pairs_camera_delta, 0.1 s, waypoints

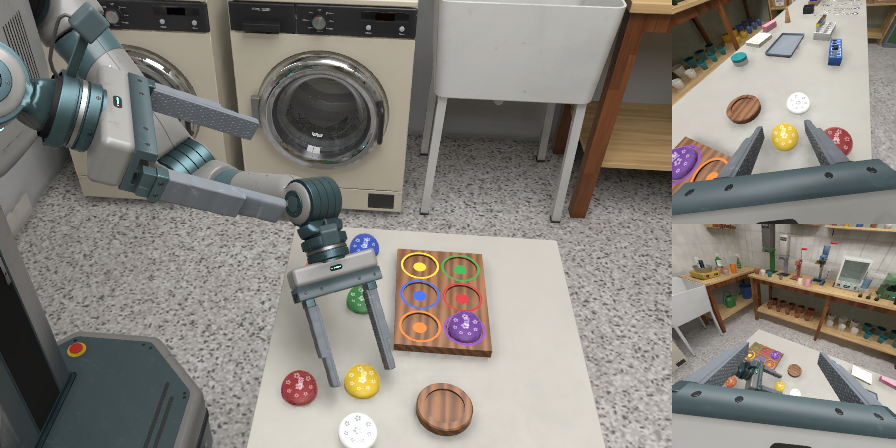R -82 -61 690, 83 21 52, 27 67 -70, 128. L 36 212 971, 28 95 -12, -93 24 -28, 75. Camera 820, 0 -77 -64

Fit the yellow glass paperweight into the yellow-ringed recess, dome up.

R: position x=+0 y=+0 z=+0 rotation rx=-0.1 ry=+0.0 rz=-0.1 | L: position x=+0 y=+6 z=+5 rotation rx=+0.4 ry=-0.3 rz=+0.3
